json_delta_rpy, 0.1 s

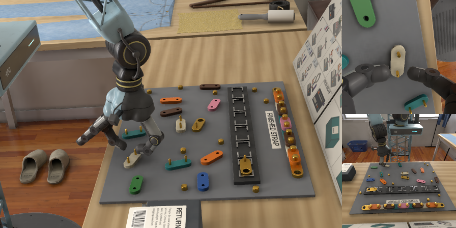R 478 -147 803, -10 4 -99, -94 32 11, 25, tips 0 -25 158, 30 124 157, 0 23 161, -30 125 157. Camera 714 -1305 1512, -10 88 -47, 99 6 -9

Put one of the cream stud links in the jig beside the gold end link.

{"arm": {"position": {"x": -0.2, "y": 0.2, "z": -5.7}}}
